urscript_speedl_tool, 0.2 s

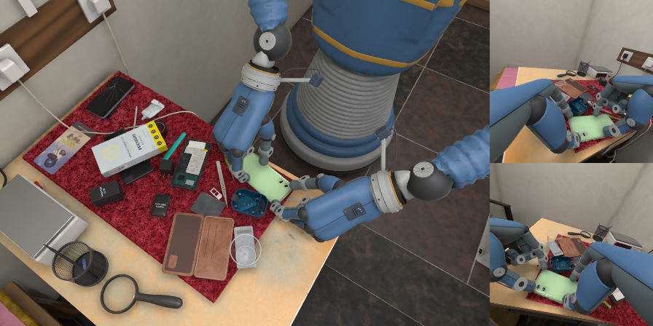R 14 756 401, 17 97 -15, -71 1 -70, 22, tips 26 43 198, 27 111 200, 11 72 103, -18 68 92. L 97 762 321, -51 71 49, 69 -1 73, 26, tips 26 -40 198, 27 -112 199, 11 -71 103, -19 -68 92. Camera 1561, -1 88 48, 100 1 0

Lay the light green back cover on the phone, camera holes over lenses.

speedl(in_tool([0.004, 0.002, 0.002, 0.00, 0.00, 0.00]), a=5) # right
rq_move(244) # right
set_thumb([0.000, 0.000, 0.000]) # right
set_index([0.000, 0.000, 0.000]) # right
set_middle([0.000, 0.000, 0.000]) # right
set_ring([0.000, 0.000, 0.000]) # right
speedl(in_tool([0.000, 0.000, 0.000, 0.00, 0.00, 0.00]), a=5) # left
rq_move(237) # left
set_thumb([0.000, 0.000, 0.000]) # left
set_index([0.000, 0.000, 0.000]) # left
set_middle([0.000, 0.000, 0.000]) # left
set_ring([0.000, 0.000, 0.000]) # left
